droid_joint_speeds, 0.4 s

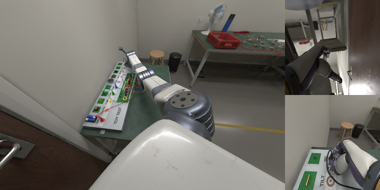R joints 59 35 8 27 2 -42 58, 723 -682 788, 55 11 -83, 23 -97 2, 12, tips 17 27 107, 18 64 108, 6 43 73, -10 40 63, -21 39 58. L joints -41 13 11 53 144 -107 56, 92 277 596, 68 -20 70, -24 85 47, 96, tips 15 12 123, 21 -106 124, 4 -106 125, -13 -107 122, -28 -104 102. Torso joints 581. Base. Head -55 48. Camera 95 -65 1290, 38 -54 -75, -82 -57 0

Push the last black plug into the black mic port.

[0.03, 0.00, -0.01, -0.01, -0.01, -0.01, 0.00, 0.91, -0.001, 0.002, -0.001, 0.000, 0.000, 0.000, 0.000, 0.000, 0.000, 0.000, 0.000, 0.003, 0.000, -0.001, 0.003, 0.00, 0.00, 0.00, 0.00, 0.00, 0.00, 0.00, 0.00, 0.000, 0.000, 0.000, 0.000, 0.000, 0.000, 0.000, 0.000, 0.000, 0.000, 0.000, 0.000, 0.000, 0.000, 0.000, 0.000, 0.000, 0.000, 0.000, 0.00, 0.00]
